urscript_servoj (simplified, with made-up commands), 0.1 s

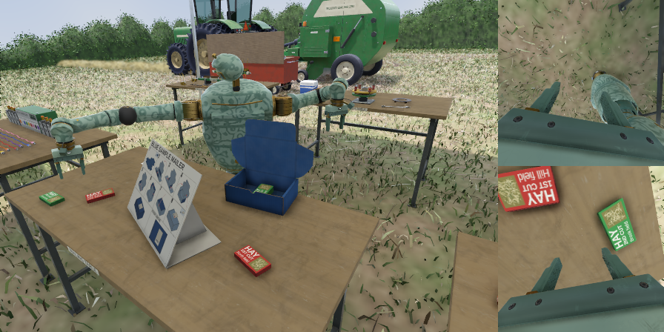R joints 117 81 -99 42 -125 107 -105, 412 -762 87, 4 -7 -100, 54 -84 8, 75. L joints 109 129 -69 133 -128 139 -30, 219 502 163, -1 -1 -100, 30 -95 0, 76. Torso joints 178. Base. Camera 1615 -49 623, -91 6 -42, 8 100 -4
right: servoj([2.0458, 1.4138, -1.7364, 0.7381, -2.1859, 1.8601, -1.8369])
right: rq_move(80)
left: servoj([1.9018, 2.2512, -1.2062, 2.3136, -2.2314, 2.4193, -0.5229])
left: rq_move(80)
set_torso([0.178])
set_base([0.000, 0.000, 0.0000])

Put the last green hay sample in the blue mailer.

right: servoj([2.0427, 1.4109, -1.7367, 0.7307, -2.1819, 1.8580, -1.8402])
left: servoj([1.9025, 2.2509, -1.2046, 2.3158, -2.2312, 2.4204, -0.5212])
set_base([-0.023, -0.027, 0.0428])
